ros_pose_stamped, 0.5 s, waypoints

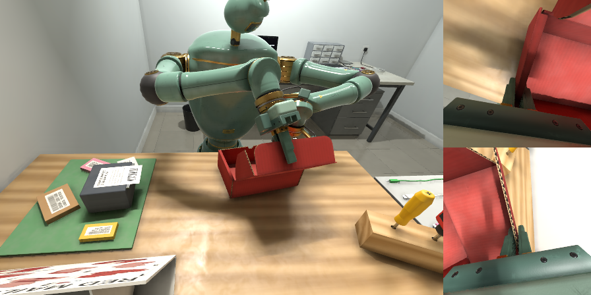R 665 47 211, 66 25 -71, 70 12 70, 7. L 461 158 37, 0 1 -100, 15 -99 -1, 9. Base. Camera 1001 -167 498, -80 13 -59, 12 99 5
right_pose: {position: {x: 0.6647, y: 0.0471, z: 0.2114}, orientation: {x: 0.577, y: 0.721, z: 0.331, w: 0.195}}
right_gripper: {position: 0.0072}
left_pose: {position: {x: 0.4614, y: 0.1575, z: 0.0368}, orientation: {x: -0.997, y: -0.077, z: -0.002, w: 0.004}}
left_gripper: {position: 0.0093}
base: {forward: 0.0000, left: 0.0000, turn_left: 0.000}

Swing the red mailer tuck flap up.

right_pose: {position: {x: 0.6839, y: 0.0496, z: 0.1589}, orientation: {x: 0.500, y: 0.645, z: 0.478, w: 0.325}}
right_gripper: {position: 0.0090}
left_pose: {position: {x: 0.4618, y: 0.1574, z: 0.0362}, orientation: {x: -0.997, y: -0.077, z: -0.002, w: 0.005}}
left_gripper: {position: 0.0063}
